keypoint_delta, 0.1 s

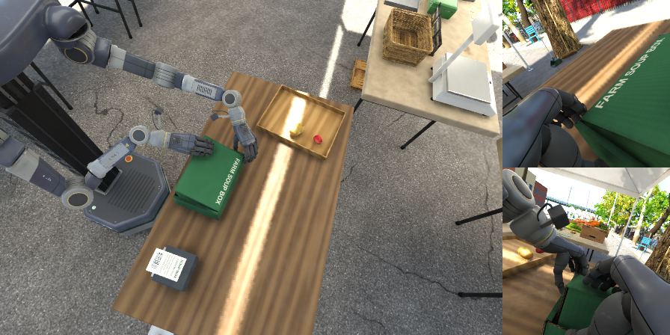R -129 891 535, 60 77 23, 79 -52 -32, 67, tips 15 7 125, 21 88 126, 4 90 125, -12 92 122, -27 91 108. L 26 945 520, -6 93 -36, -61 25 75, 57, tips 15 -10 124, 21 -81 125, 4 -84 125, -12 -84 122, -27 -86 109. Base. Camera 1015, 6 90 44, 100 -7 0

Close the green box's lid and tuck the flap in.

R498512501501499499495505502t500499500i500500500m499500500r499499500l500499501 L501500500496501503502498496t500500500i500498500m500500500r500500500l499501500 B500500500
